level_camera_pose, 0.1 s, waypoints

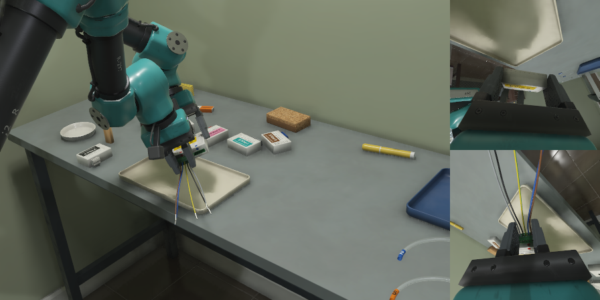R -128 520 949, 31 95 7, -94 31 -11, 25. L -123 512 1028, 33 84 -44, 94 -31 11, 74. Camera 1405, -4 46 88, 100 8 0
R468630487531595507406531489025 L469628507533584456594469511074

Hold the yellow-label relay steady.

R468630488530595506405531489000 L469628507532584455595469510064
